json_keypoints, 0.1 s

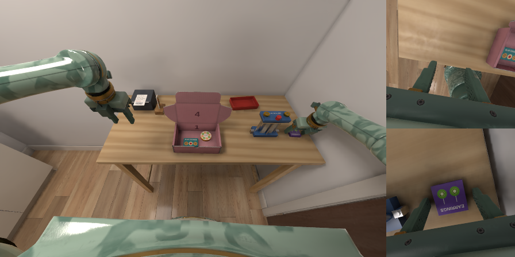R 554 -518 837, 25 -2 -97, -5 -100 1, 77. L 438 270 1034, 9 -1 -100, 0 -100 1, 50. Base. Head 2 53. Camera 126 3 1409, 60 2 -80, 4 -100 0
{"right": {"points": [523.9, -516.0, 953.4, 556.0, -469.8, 836.9, 551.2, -566.5, 837.4]}, "left": {"points": [426.9, 270.8, 1153.9, 437.9, 234.7, 1034.7, 438.0, 305.0, 1034.2]}, "base": [0.0, 0.0, 0.000], "head": [0.036, 0.925]}

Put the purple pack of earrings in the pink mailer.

{"right": {"points": [524.4, -515.9, 953.6, 555.9, -482.7, 837.2, 552.4, -553.5, 837.6]}}
